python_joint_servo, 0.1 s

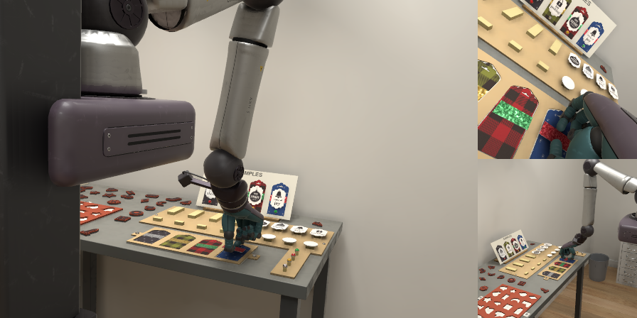R joints 17 71 8 113 -2 -41 -13, 477 -38 2, 0 0 -100, 100 -4 0, 4, tips 17 33 106, 18 61 107, 7 44 68, -10 41 61, -21 40 55. Torso joints 832. Base. Camera -393 -373 348, 92 36 -15, 37 -93 6
arm.servo_j([0.302, 1.243, 0.137, 1.981, -0.042, -0.713, -0.220])
arm.gripper.move(0.004)
arm.move_thumb(0.017, 0.033, 0.106)
arm.move_index(0.018, 0.061, 0.107)
arm.move_middle(0.007, 0.044, 0.068)
arm.move_ring(-0.010, 0.041, 0.061)
arm.move_little(-0.021, 0.040, 0.055)
torso.move(0.832)
base.move(0.000, 0.000, 0.000)

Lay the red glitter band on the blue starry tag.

arm.servo_j([0.309, 1.247, 0.133, 1.981, -0.049, -0.717, -0.219])
arm.gripper.move(0.003)
arm.move_thumb(0.018, 0.033, 0.106)
arm.move_index(0.018, 0.060, 0.107)
arm.move_middle(0.007, 0.044, 0.071)
arm.move_ring(-0.010, 0.041, 0.062)
arm.move_little(-0.021, 0.040, 0.057)
